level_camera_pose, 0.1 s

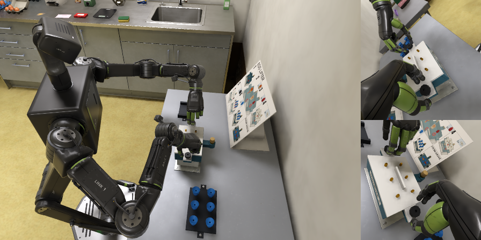R 38 800 623, 0 100 0, 85 0 52, 42, tips 15 18 124, 24 75 126, 6 76 125, -10 40 66, -21 39 60. L 60 803 829, 4 100 0, 12 0 99, 42, tips 15 -18 124, 23 -75 126, 6 -76 125, -10 -40 66, -21 -39 59. Base. Camera 938, 1 70 71, 100 -1 0
R510700406500600500585500552042t500500500i500500500m500500500r500500500l500500500 L515701457504600500512500599042t500500500i500500500m500500500r500500500l500500500 B500500500

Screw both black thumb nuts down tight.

R510700406500600500585500552040t500502500i500498500m500498500r500500499 L515701457503600500512500599039t500497499i500502500m500502500r500500499
